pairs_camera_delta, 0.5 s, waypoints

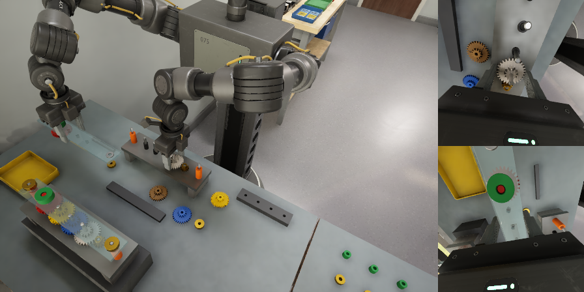R -441 -40 831, -7 68 73, 51 -60 61, 49. L -144 43 891, -6 68 73, 52 -60 61, 58. Base. Camera 774, 7 -68 -73

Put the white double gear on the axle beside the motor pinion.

R: position x=+0 y=+0 z=+0 rotation rx=+0.0 ry=+0.1 rz=+0.1 grip=-10 | L: position x=-1 y=+6 z=+6 rotation rx=+0.1 ry=+0.0 rz=+0.1 grip=-10 | base forward=+0 left=+0 turn_left=+0.0
